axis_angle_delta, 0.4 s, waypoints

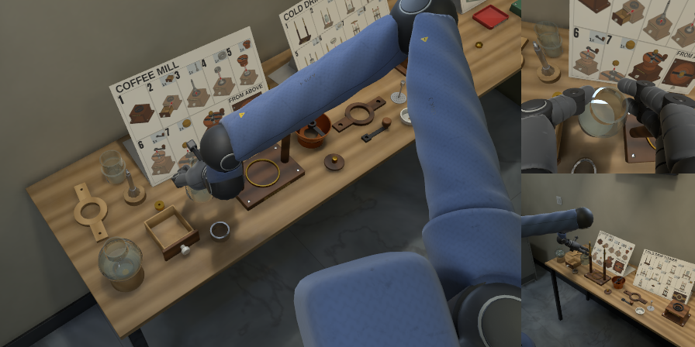R 820 -248 951, 74 -16 -66, -6 -98 17, 33, tips 0 -29 176, 15 22 176, -15 32 178. Base. Camera 51 143 2059, 47 -36 -81, -61 -79 0

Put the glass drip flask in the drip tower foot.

position: -8.7 -4.7 1.0; rotation: 0.01 -0.01 1.00 5.9; gripper: 1.9; thumb: 0.0 0.9 -0.3; index: 0.0 0.0 -0.1; middle: 0.0 -1.2 -0.3
base: 0.0 0.1 0.0
